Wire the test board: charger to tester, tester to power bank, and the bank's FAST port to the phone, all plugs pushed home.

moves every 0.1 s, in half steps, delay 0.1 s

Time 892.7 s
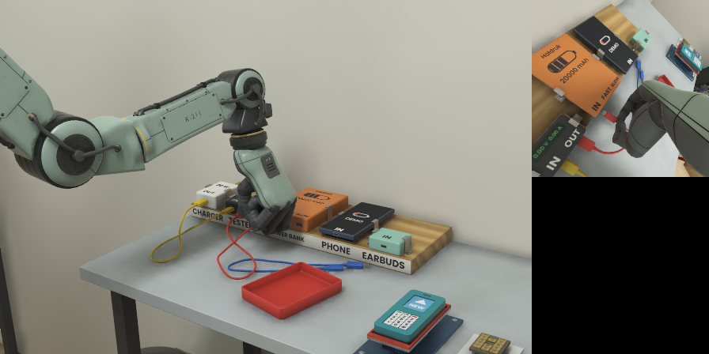C519 R491624551462589525573545449000t522547629i525562631m508554576r487551567e425566489

hold
hold
R502500501497502501500
R501500503
R502500505
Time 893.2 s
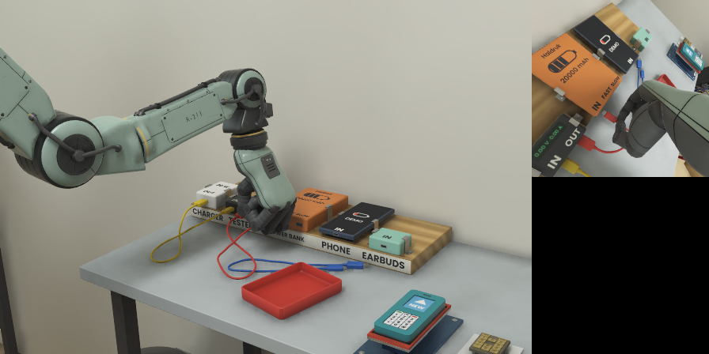C519 R491624551462589525572545448000t522547629i525562631m508554576r487551567e426565489

R504500506499500502500
R504500506
R504500506
R506500507
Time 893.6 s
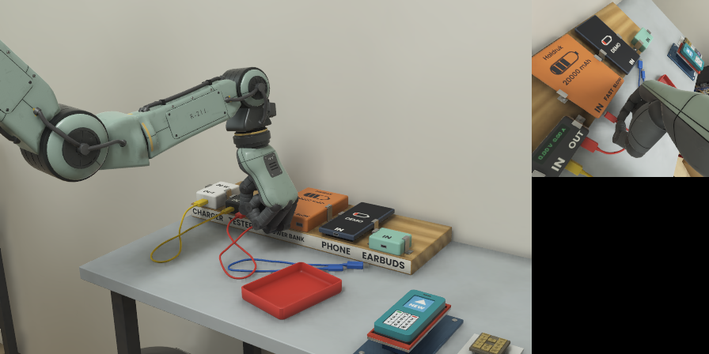C519 R491624552461589524572546447000t522547629i525562631m508554576r487551567e427564491

R507498509
hold
R505498509
hold
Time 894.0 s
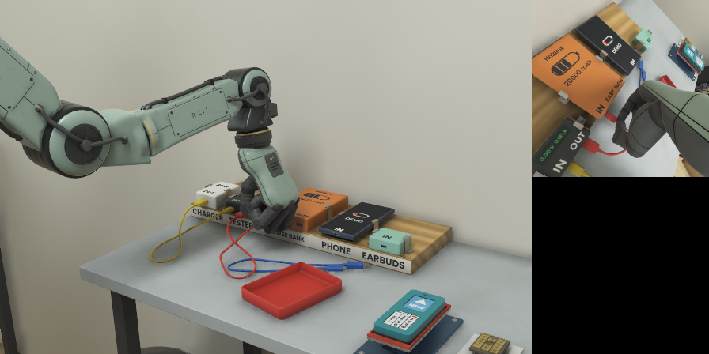C519 R492624552461589524572546447000t522547629i525562631m508554576r487551567e428563491

hold
hold
R507496509
R510496513
R511496515
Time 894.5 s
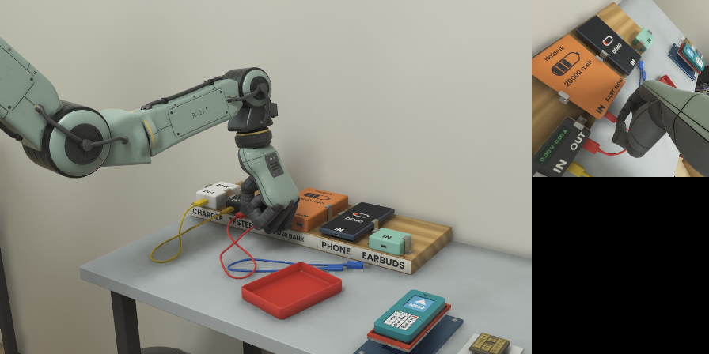C519 R492624553461589524572546447000t522547629i525562631m508554576r487551567e428562492

R509496514
R509496516501500498500
R512494518
R513494520
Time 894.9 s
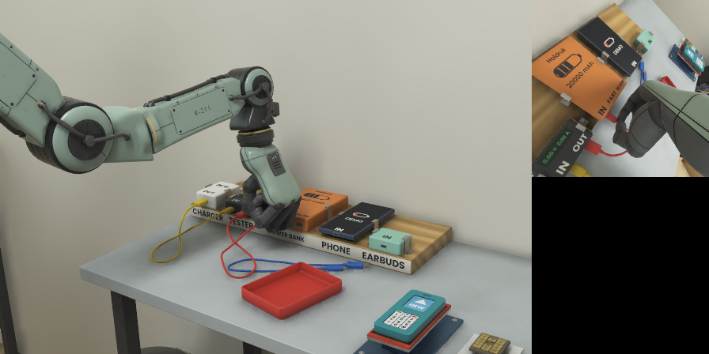C519 R492624553461589524571546447000t521547629i525562631m508554576r487551567e429561493

R515494523
hold
hold
R509496514
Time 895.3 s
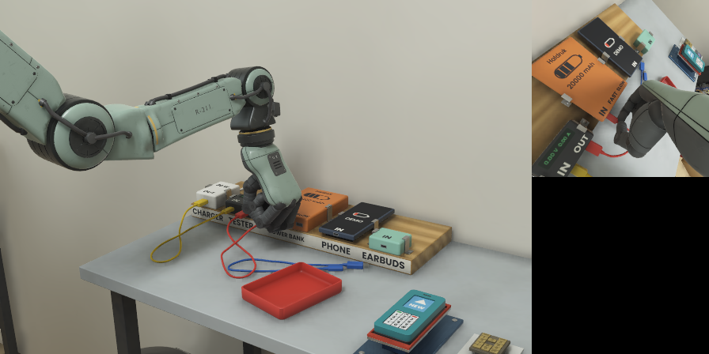C519 R493624554461589524571546447000t520547629i525563632m508554576r487551567e429561493

R505498509
R501500503
R499500497
R499502497
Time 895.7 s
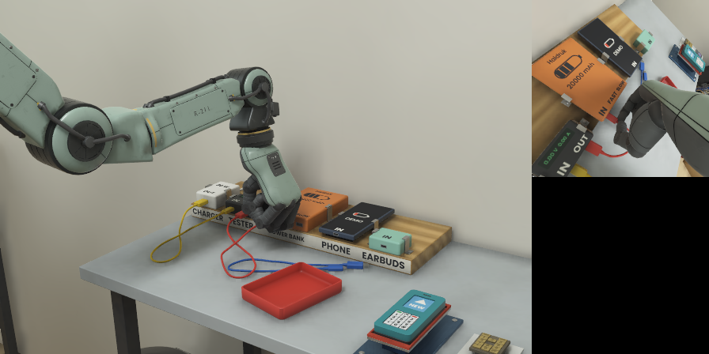C519 R493624553462589525572545447000t520547629i525562632m508554576r487551567e428563492

hold
R498500499
hold
Rt505519488
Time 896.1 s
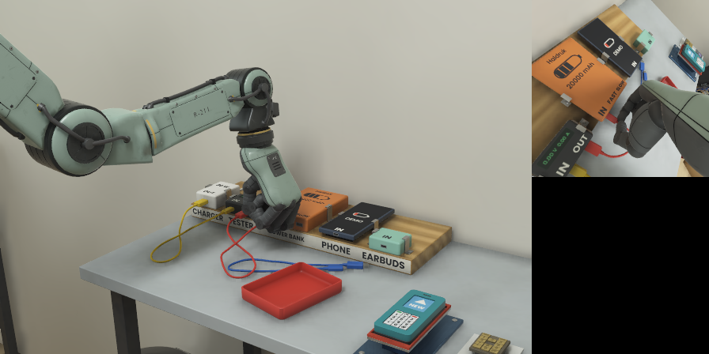C519 R493625553462589525572545447000t520547629i525562632m508554576r487551567e428563492

R497500497t504513492i503489491m500499503r500499503
Rt502501497i500501496m500498509r500499506
Rt502493499i499511499m500498511r500500509
Rt501491500i498512500m500500505r500499507
Rt500491501m500500503r500499506
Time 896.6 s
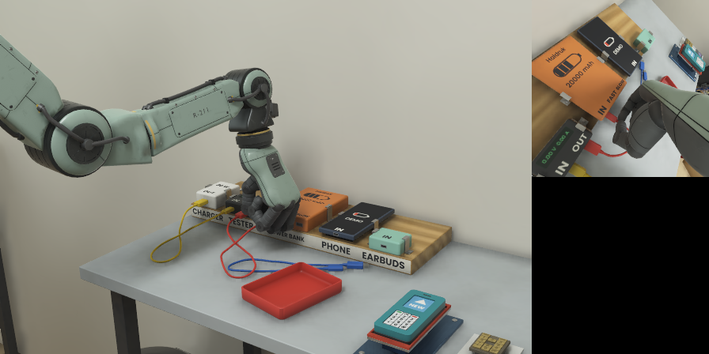C519 R492625553462589524572545447000t522544628i525568629m508552586r487550575e428563491

Rt500496501m500500503r500498504
Rt500499500m500500503
R500498500t500501500i500499500m500500503
R495484496i500499500
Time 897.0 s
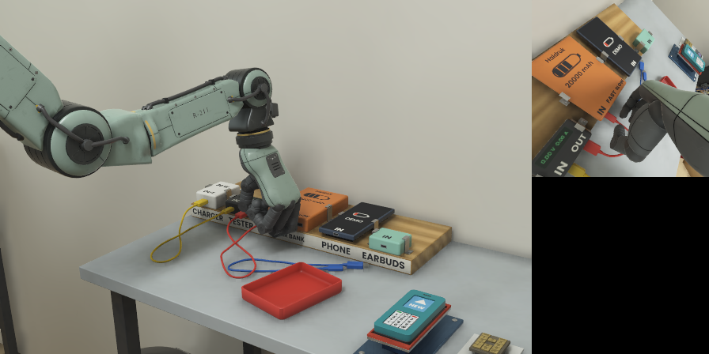C519 R492625553462589525572545447007t522538629i524575631m508552588r487548580e428563491

R494468489498502499500
R496456483496512494500
R501452477493524486500
R504466469487536480500
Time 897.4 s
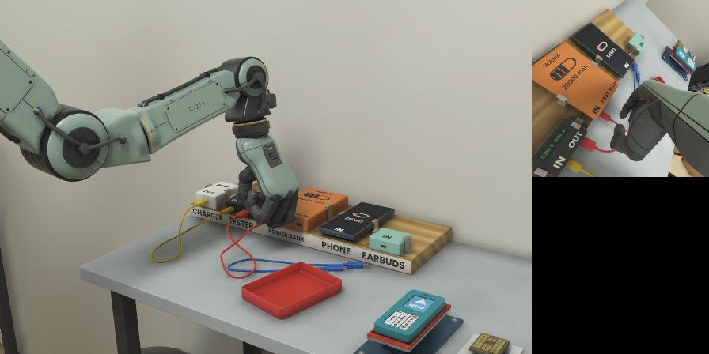C519 R492617550467591525570542442005t522539629i524574631m508552590r487548580e426565490

R505486465483544478500
R505498465483544478500
R504502469483542478500
R505508472481538482500
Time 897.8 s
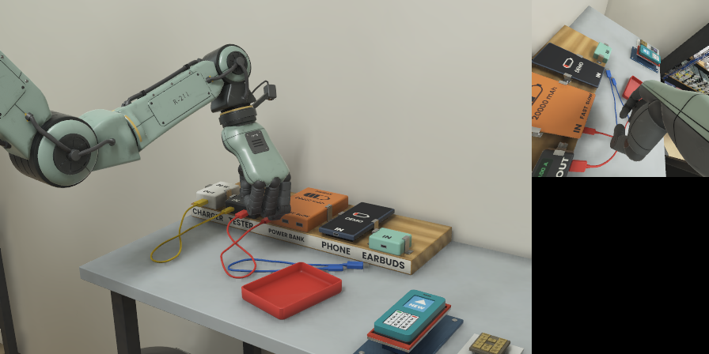C519 R494614542490597521553523418005t522539629i524574631m508552590r487548580e422566491

R506512474480534486500
R504518478480532490500
R505526483483528493500
R506536485486522499500
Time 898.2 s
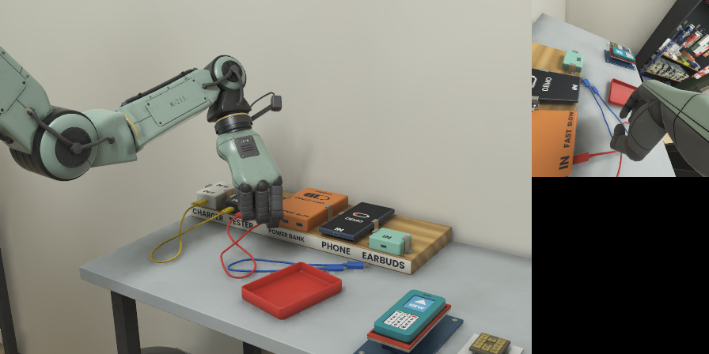C519 R496617537504600508531506405005t522539629i524574631m508552590r487548580e424563495

R504540491488514504500
R502538494493508506500
R501532496498502506500
R503522499500500504500
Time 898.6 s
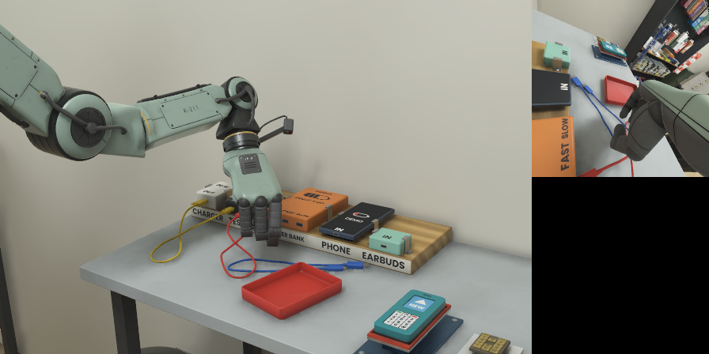C519 R496626534502600500522500402005t522539629i524574631m508552590r487548580e428558499

R500514500500500504500
R500508500
R500502500500500500500
R500500500
